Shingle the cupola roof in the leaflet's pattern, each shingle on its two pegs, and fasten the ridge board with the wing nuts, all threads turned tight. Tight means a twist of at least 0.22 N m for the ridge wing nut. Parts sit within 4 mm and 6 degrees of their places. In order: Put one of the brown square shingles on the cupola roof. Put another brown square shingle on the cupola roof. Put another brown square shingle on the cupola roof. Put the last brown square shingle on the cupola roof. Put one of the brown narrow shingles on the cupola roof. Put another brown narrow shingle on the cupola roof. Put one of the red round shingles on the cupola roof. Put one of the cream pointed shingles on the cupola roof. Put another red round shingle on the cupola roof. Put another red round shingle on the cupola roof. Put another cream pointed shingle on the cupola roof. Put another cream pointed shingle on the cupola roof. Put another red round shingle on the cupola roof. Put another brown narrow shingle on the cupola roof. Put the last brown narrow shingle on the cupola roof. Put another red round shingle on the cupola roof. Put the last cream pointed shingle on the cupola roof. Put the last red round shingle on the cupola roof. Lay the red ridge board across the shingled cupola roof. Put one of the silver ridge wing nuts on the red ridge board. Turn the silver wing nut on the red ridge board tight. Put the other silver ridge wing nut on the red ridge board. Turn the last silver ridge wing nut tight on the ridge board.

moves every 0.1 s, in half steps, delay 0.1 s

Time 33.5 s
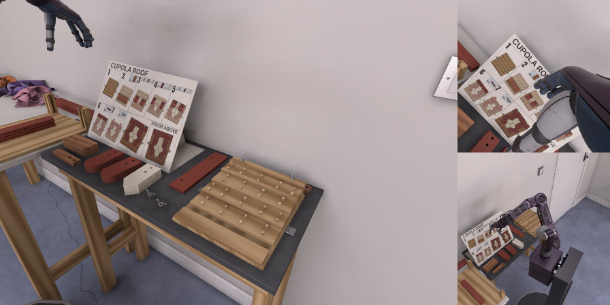C530 R396530435500600500539500592081t513490603i518589604m503590605r489590602l476588586e435476366

R497500500
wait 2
Re502492504
Re503486505
Re502482507
Re504482508
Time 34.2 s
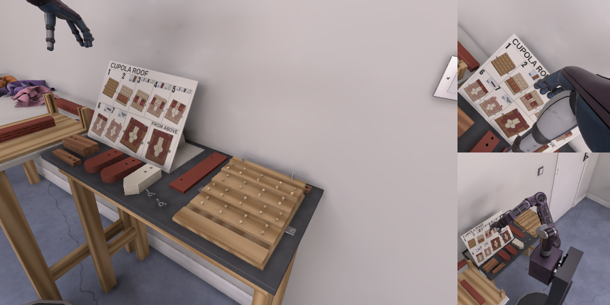C530 R396530435500600500539500592081t513490603i518589604m503590605r489590602l476588586e435474367

Re503480510
R498502499e504478511
Re504476514
Re503474515
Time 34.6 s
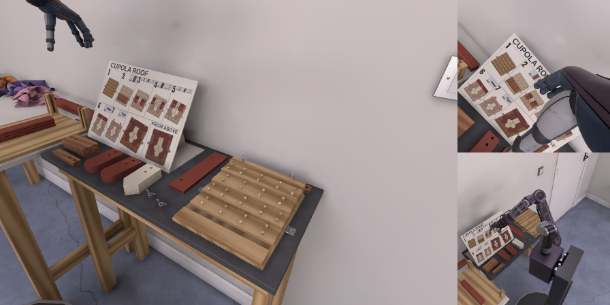C530 R396531435500600500539500592081t513490603i518589604m503590605r489590602l476588586e436470368

Re502474517
Re502474517
Re504474518
Re502474520
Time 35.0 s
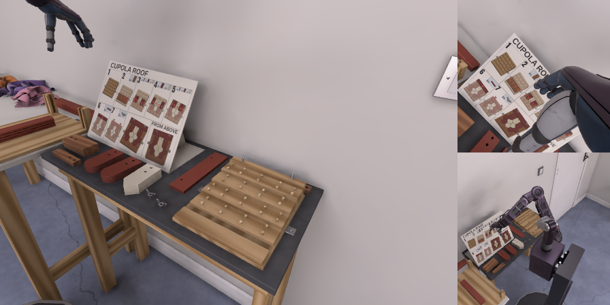C530 R396531435500600500539500592081t513490603i518589604m503590605r489590602l476588586e436464372

Re502476520
Re502476520
Re502478520
R497498500e501480518
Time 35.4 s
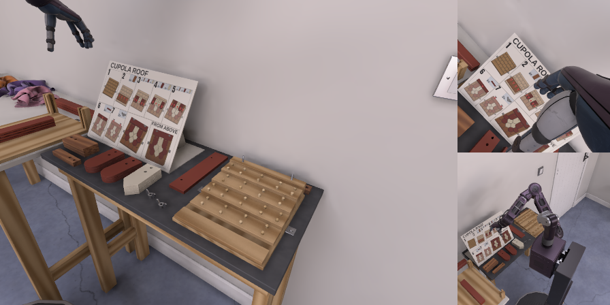C530 R396531435500600500539500592081t513490603i518589604m503590605r489590602l476588586e437459376

Re502484517
Re502486514
Re500486513
R496498499e501488511
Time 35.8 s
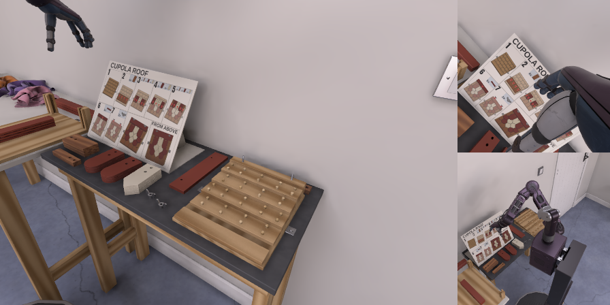C530 R396531435500600500539500592081t513490603i518589604m503590605r489590602l476588586e437455379

Re501492508
hold
R498498499e500496503
hold
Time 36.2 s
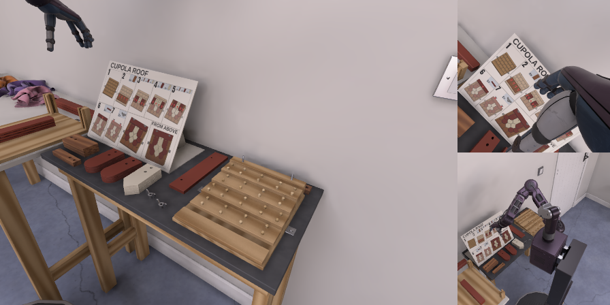C530 R396531435500600500539500592081t513490603i518589604m503590605r489590602l476588586e437454381

hold
hold
hold
R496506499
R494518501
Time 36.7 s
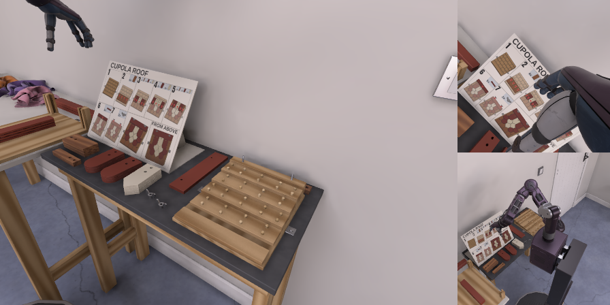C530 R396530435500600500539500592081t513490603i518589604m503590605r489590602l476588586e437453382

R492536504502502501500
R489552507
R488564509502504504500
R486572512502504504500e490556535
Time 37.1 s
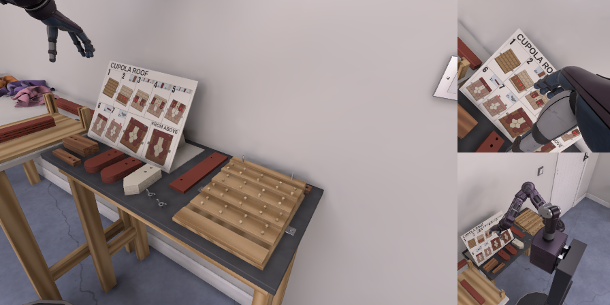C530 R395539436499600501540500591081t513490603i518589604m503590605r489590602l476588586e437459385

R484574513503506505500e488558534
R480576515503506505500e487562533
R478576518504506508500e487568530
R477574520504506508500e485568526
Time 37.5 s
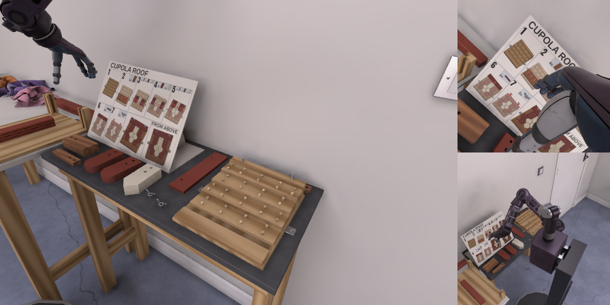C530 R391555439495600502544500590081t513490603i518589604m503590605r489590602l476588586e434471393

R477574520505508507500e480568525
R474574520505508507500e477572523
R477574520505506507500
R478574518503506505500
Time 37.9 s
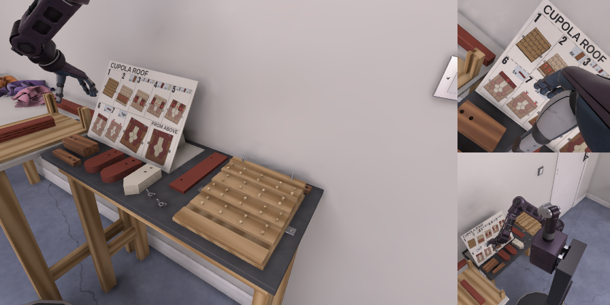C530 R387571444490599505549500587081t513490603i518589604m503590605r489590602l476588586e430485398

R482572514503506505500e487582500
R484572510505504504500e493590489
R489568507505504504500e494584485
R492560507e494574482
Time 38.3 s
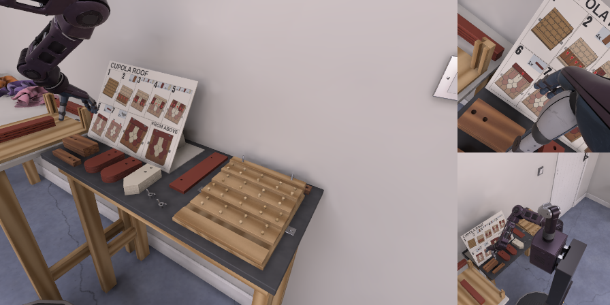C530 R383586447487599508552500586081t513490603i518589604m503590605r489590602l476588586e427502398

R493544505502502501500e494556485
R495528503502502501500e497536488
hold
hold
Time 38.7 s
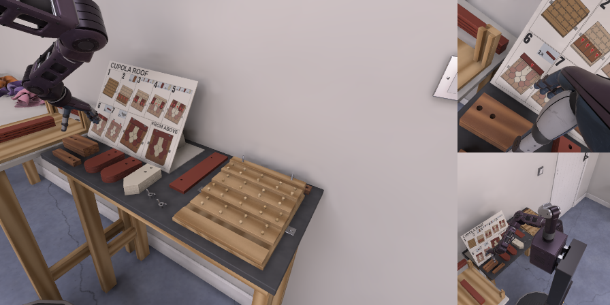C530 R382594448485599509553500585081t513490603i518589604m503590605r489590602l476588586e426514396

R498500499
hold
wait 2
R497498498
hold
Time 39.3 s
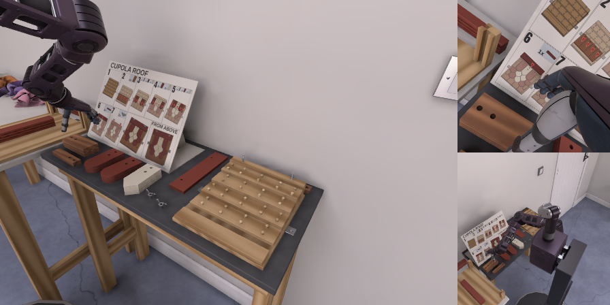C530 R383595448485598509553500585081t513490603i518589604m503590605r489590602l476588586e426515395

R496498499
hold
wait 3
Ri501500500r500493501l500499501
Rm501500500r500468497l501483506
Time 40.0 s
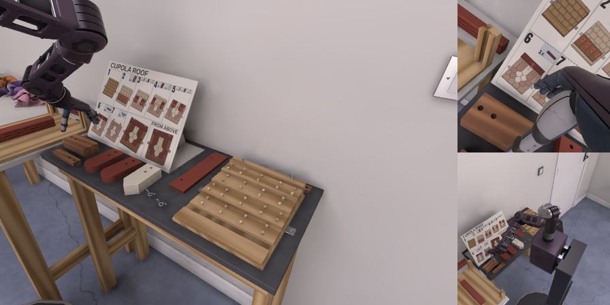C530 R382594448485598509553500585081t513490603i518589604m503590605r489590602l476588586e426515395

Ri502500500m502500500r501447475l505456499
Rr502455458l506448476
Rr501477462l504465460
Rr501496479l501489469
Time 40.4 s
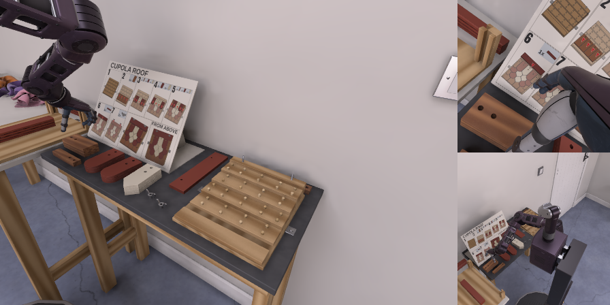C530 R382594448485598509553500585081t513490603i520589604m505590605r491538579l481544584e426515395

Rr500499494l500501486
Rr500500498l500500496
R498504499t500511501i500487501m500488500r500500496l501500497
R501512496t500512501
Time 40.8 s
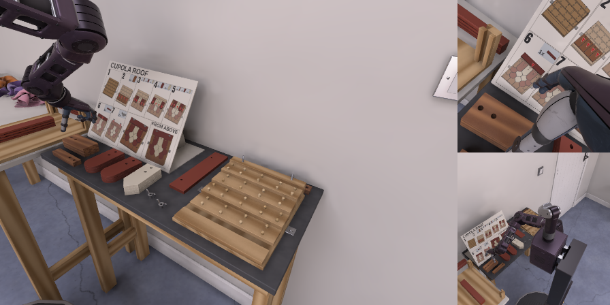C530 R382594448485598509553500585081t513489603i520589604m505590605r491533559l482533553e426515395

R501518496t500507501i500494500m500489500
R502518494t500505500i500498500
R499518494t500509501i500495501m500496500l500500499
R502520494t500502500i500498500m500499500
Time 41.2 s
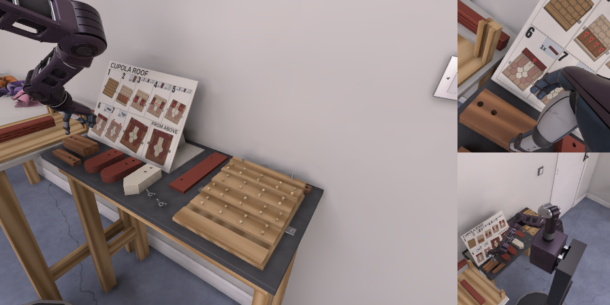C530 R383598447485598509553500585065t513500605i520578605m505577605r491533556l482533550e425517395

R501520496t500509500i500495500m500495499
R501518496t500497499i500502499m500501500
R501518496l500500501
R500520497i500503500
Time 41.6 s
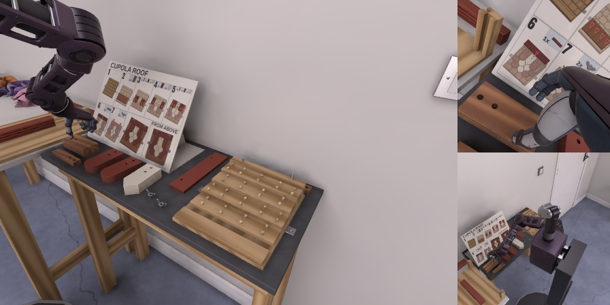C530 R383602446485598509553500585053t513507605i520573606m505573605r491533555l482533550e425520393

R498520499t500498500
R496520499e494524488
R496518499e494524488
R498518499
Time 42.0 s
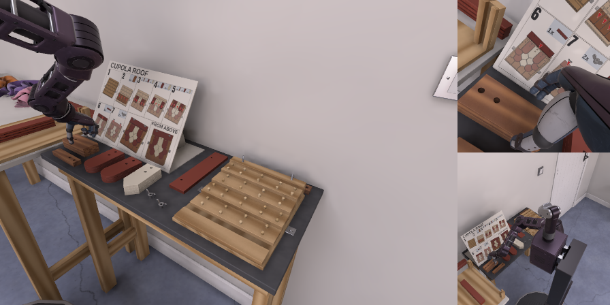C530 R384606446485598509553500585061t512503604i520576605m505576605r491533555l482533550e424524392

R498516499
R498514499
R497510500e497518490
R497506500e500518487
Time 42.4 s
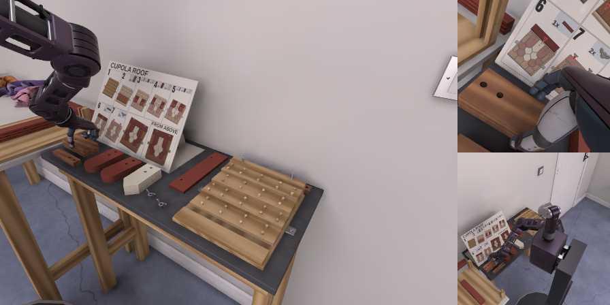C530 R384610446485598509553500585061t513503604i520576606m505576605r491533555l482533550e423527391

R498504499e500514490
hold
hold
hold
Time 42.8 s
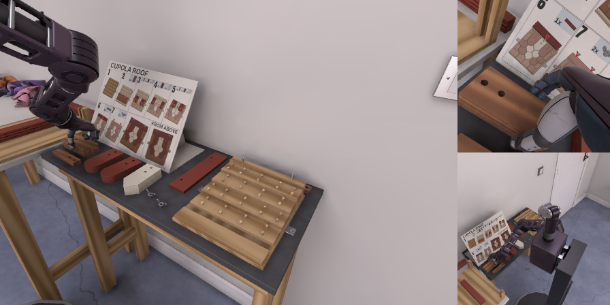C530 R384611446485598509553500585061t513503604i520576606m505576605r491533555l482533550e422529389

Rt500505500i500496500m500495500
hold
Rt500505500i500496500m500495500
Rt500505500i500496500m500495500
Rt500499500i500496500m500500499
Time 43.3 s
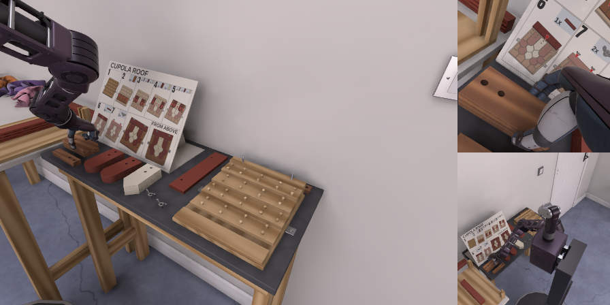C530 R384611446485598509553500585054t513506604i520573605m505572605r491533555l482533550e422529389

Rt500501500i500501500m500499500
Rt500506500i500499500m500498500l500500499
Rt501512500i500497500m500495500r500500498l500500498
Rt501514499i500494500m500494499l501500498
Rt500512499m500493499r500500497l501500498
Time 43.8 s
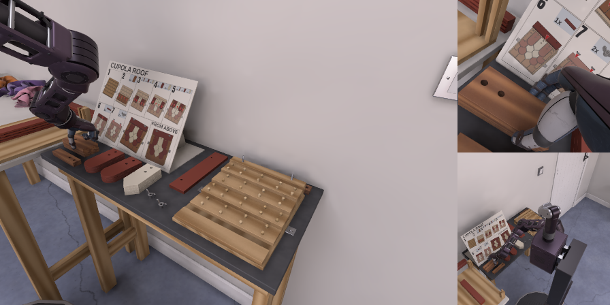C530 R384611446485598509553500585051t513508605i520572606m505571605r491533554l482533549e422529389

Rt500512499i499493500m500492499l501501498
Rr500500498
Rr500500498l500500498
Rr500500498l500500498
R498494499
R498482499r500501498l500500498
R505468494501504498500
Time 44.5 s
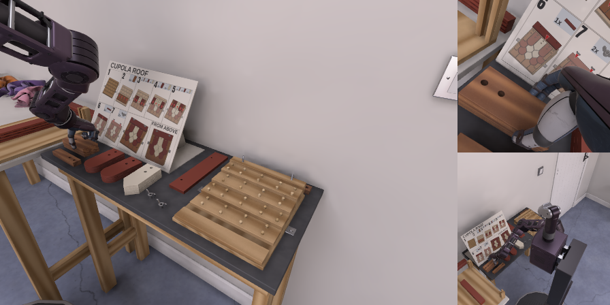C530 R384610446485598509553500585051t513508605i520571606m505571605r492533550l482534545e423529389

R518458484501512498500
R540462468498522499500r500501498l500501499
R564478448498532499500e550488468
R580492433500538500500e555494456
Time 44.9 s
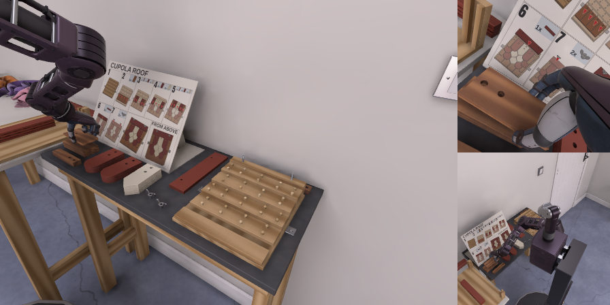C530 R388603443487599511560499580051t513508605i520571606m505571605r492534548l482534544e429526387

R587498428500540500500e555496446
R588500427498540499500e553498442
R587500428498540499500e549496441
R587500428498540499500e546492442
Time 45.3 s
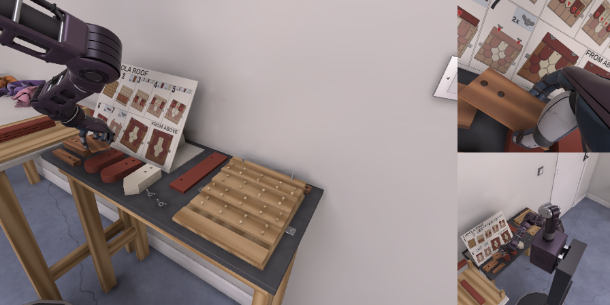C530 R406602429490599514580500560051t513508605i520571606m505571605r492535547l482535543e440525376

R588498430498540499500e543476455
R586500430498538499500e540464465
R588498430498540499500e538464461
R588500427498540499500e535474449
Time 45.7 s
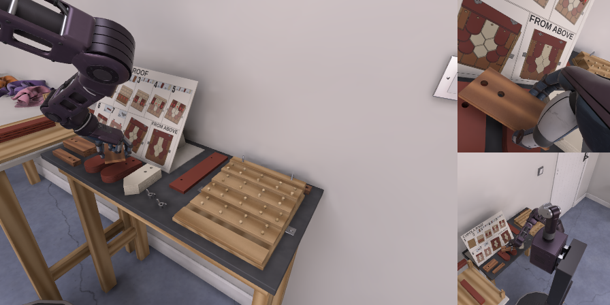C530 R425602414495599515593500536051t513508605i520571606m505571605r492535547l482535543e449521366

R587500428498538499500e533480439
R587500428498540499500e529480437
R588498430498540499500e527478437
R587498431498540499500e523480439
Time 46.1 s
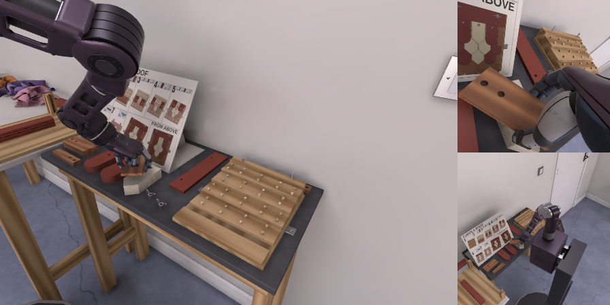C530 R444602399499599516600500508051t513508605i520571606m505571605r492535547l482535543e456516354

R588498430498540499500e520478439
R588498430498540499500e516476444
R590498428499540502500e514476447
R586500430499538502500e510480455
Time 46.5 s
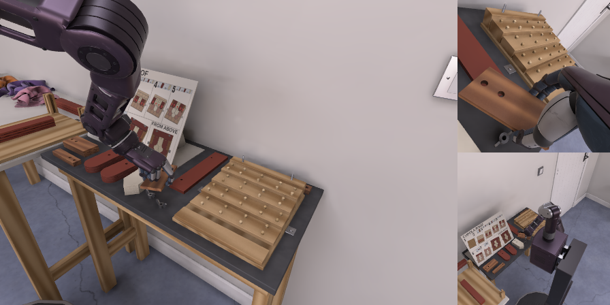C530 R462602384504599514598499479051t513508605i520571606m505571605r492535547l482535543e460511342

R586504430498540499500
R574510441498536499500
R552516460498528499500
R529514477500518500500
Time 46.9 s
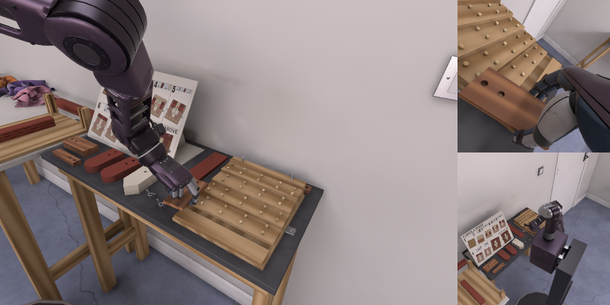C530 R480603370507599512588500453051t513508605i520571606m505571605r492535547l482535543e462508334

R510508490
hold
hold
hold
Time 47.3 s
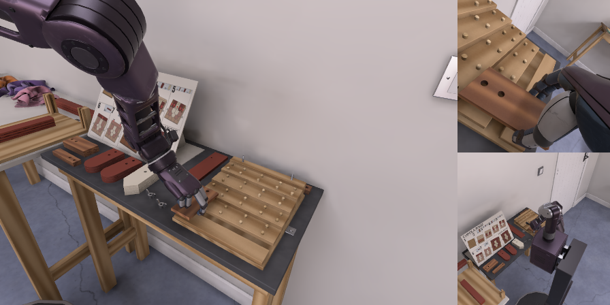C530 R484605367508599512584500446051t513508605i520571606m505571605r492535547l482535543e461509334

R500508503500500497500
R499516504502498497500
R499518504
R499516502501500498500
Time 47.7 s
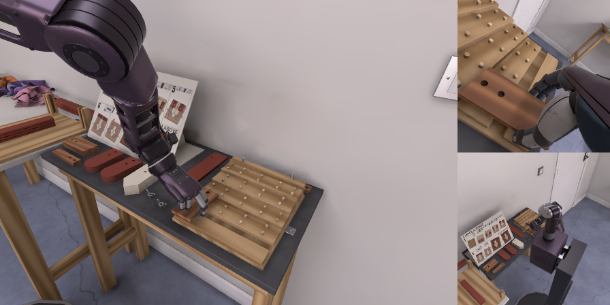C530 R484608368509599513585500447051t513508605i520571606m505571605r492535547l482535543e461510335

R498512499
R497508500
R497506500
hold
